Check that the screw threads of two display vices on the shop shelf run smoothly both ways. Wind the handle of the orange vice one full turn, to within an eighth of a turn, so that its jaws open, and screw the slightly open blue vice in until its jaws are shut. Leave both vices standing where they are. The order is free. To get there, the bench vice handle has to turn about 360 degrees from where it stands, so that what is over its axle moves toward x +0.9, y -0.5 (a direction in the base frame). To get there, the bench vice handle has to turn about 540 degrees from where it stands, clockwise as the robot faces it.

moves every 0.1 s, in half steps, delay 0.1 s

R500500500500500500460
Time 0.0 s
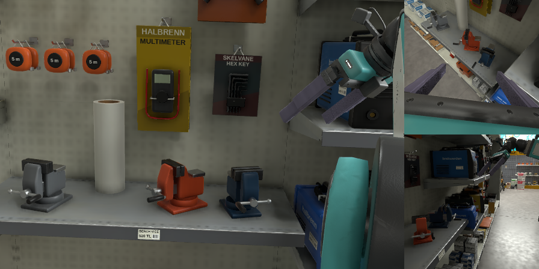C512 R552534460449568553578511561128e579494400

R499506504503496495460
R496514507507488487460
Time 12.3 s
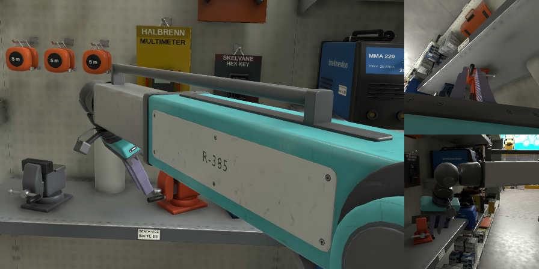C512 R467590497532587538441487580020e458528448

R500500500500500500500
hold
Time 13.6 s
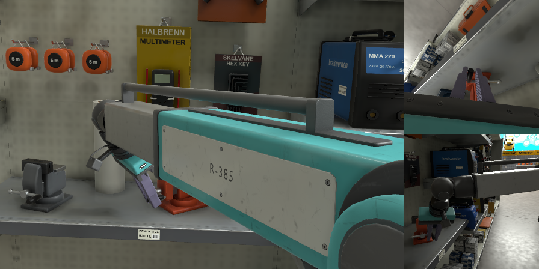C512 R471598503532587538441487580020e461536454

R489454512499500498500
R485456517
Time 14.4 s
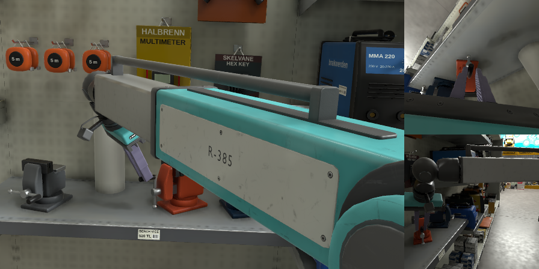C512 R464585512533587538442487580020e454525463

R475516535519498513500
R478524531517500513500
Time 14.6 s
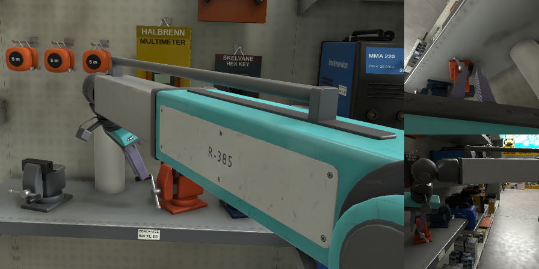C512 R461587516527585545442477578020e454527463

R481532526514500510500
R485536517511500507500
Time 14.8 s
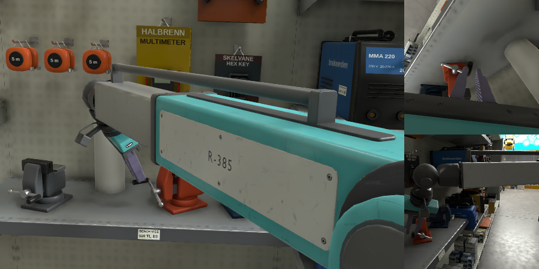C512 R459589519525584548444472578020e454529463

R492542506
R500542498500500500500
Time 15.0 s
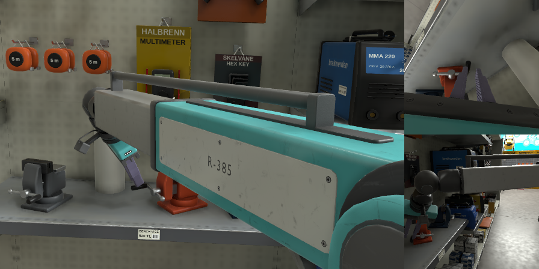C512 R458593520523583551444468577020e454533463

R507538487495500497500
R513530481491500494500
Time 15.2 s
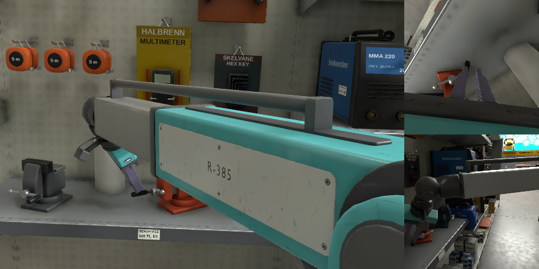C512 R458597520523583551444469577020e454537463

R516522477487500493500
R517516475487500493500
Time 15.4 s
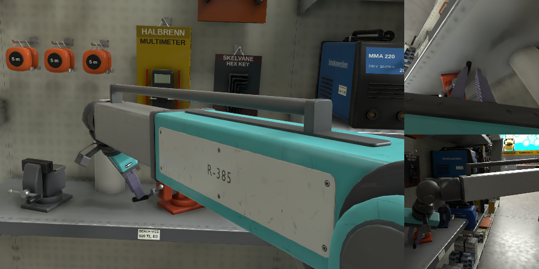C512 R460601517526585547443475578020e454540463

R516522477488500491500
R514528479488500491500
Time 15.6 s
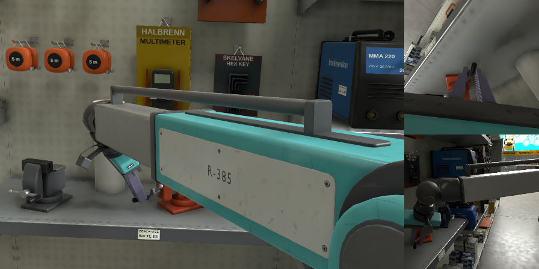C512 R461602515528585544442478579020e454540463

R517530475486500490500
R522524470484500490500
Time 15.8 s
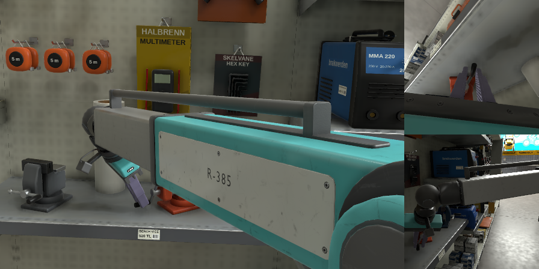C512 R463605513531586540442484580020e453542463

R523514467483500487500
R525504465481500487500
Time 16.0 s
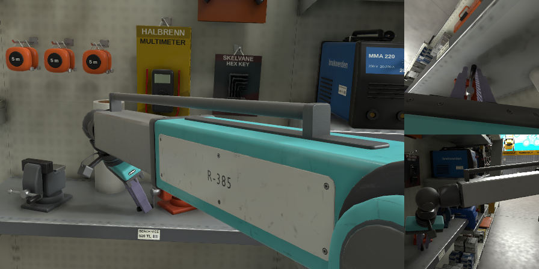C512 R466608509536587534441493580020e453544463

R523490465477500484500
R522478469474500481500
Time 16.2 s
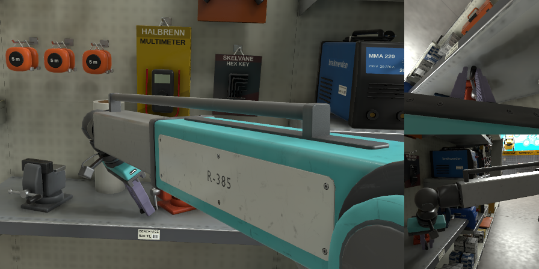C512 R468607505540587527441503581020e452543464

R517468473472500480500
R514462479474502481500
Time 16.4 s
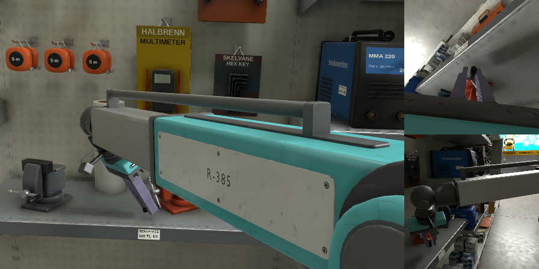C512 R470605503545587520441512580020e451542466

R510462486485502488500
R506468493493500494500
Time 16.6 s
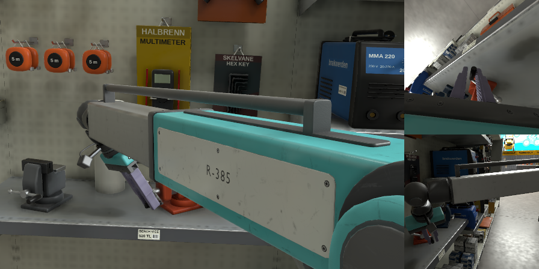C512 R471600501551585512443523579020e448539470

R503482497
hold
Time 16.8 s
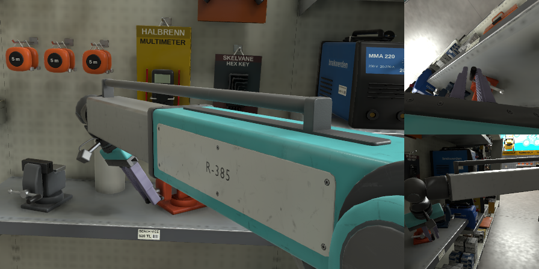C512 R472598500552585512443524578020e448537470

hold
R489486501500500500540
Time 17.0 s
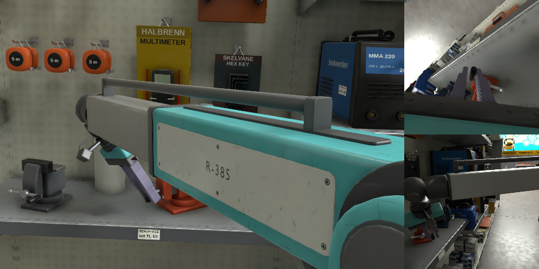C512 R472598500552585512443524578020e448537470

R479472501500500500540
R476458496500500500540
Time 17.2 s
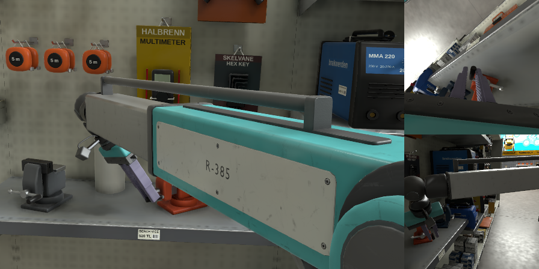C512 R470595500552585512443524578020e446534471

R481448487500500500540
R487438472500500500540
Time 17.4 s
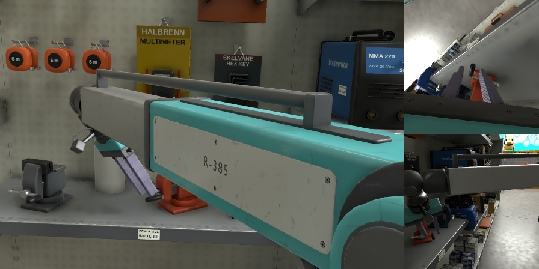C512 R468591500552585511443524578050e445532470

R492434457500500500540
R501440449500500500540
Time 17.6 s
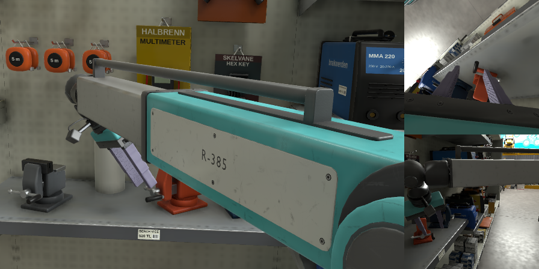C512 R467584496552585512443524578061e444527468

R507452446500500500540
R509466455500500500535
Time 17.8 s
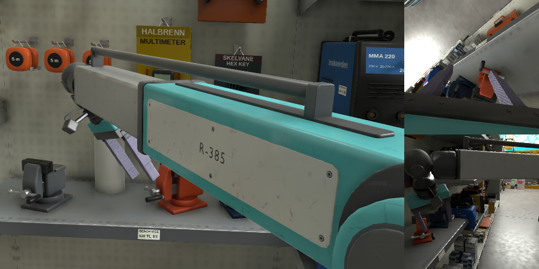C512 R467577489551585512442524578111e445519460

R509478465
R505490481
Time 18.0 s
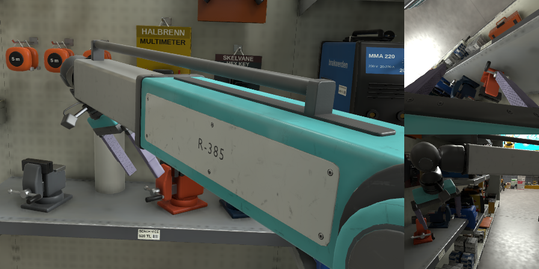C512 R468575486551585512442524578127e445517457

hold
hold
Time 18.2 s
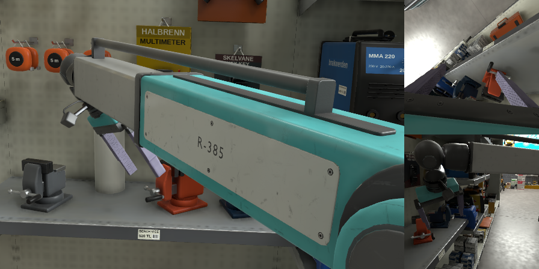C512 R469574484551585512442524578127e446516455

hold
hold
hold
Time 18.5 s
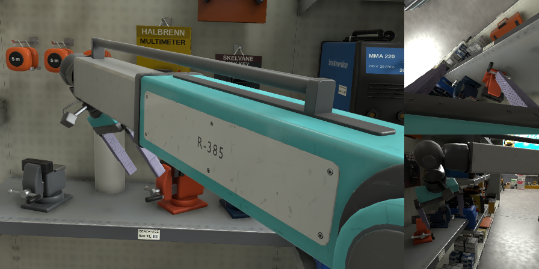C512 R469574484552585512443524578127e446516455

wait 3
R500498500
hold
hold
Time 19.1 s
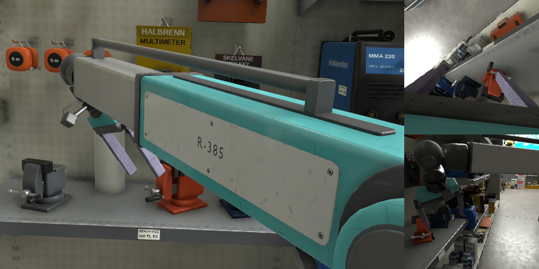C512 R469574484552585512443524578127e446516455

hold
hold
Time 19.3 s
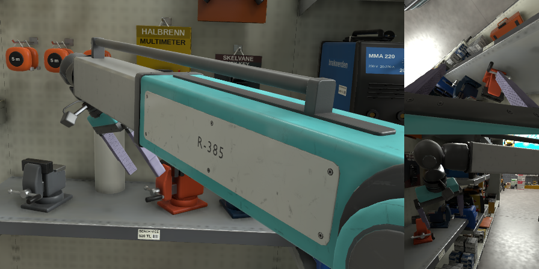C512 R469574484552585512443524578127e446516455

hold
hold
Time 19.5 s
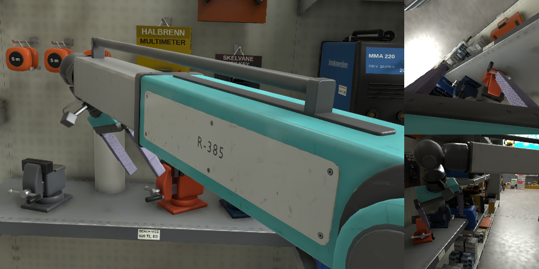C512 R469574484552585512443524578127e446516455

hold
hold
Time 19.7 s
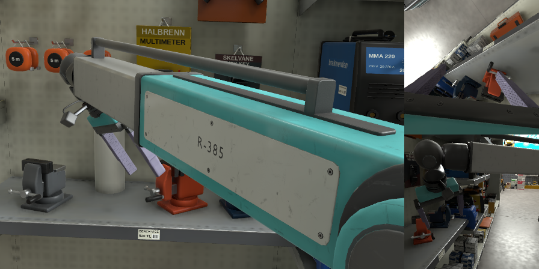C512 R469574484552585512443524578127e446516455

done
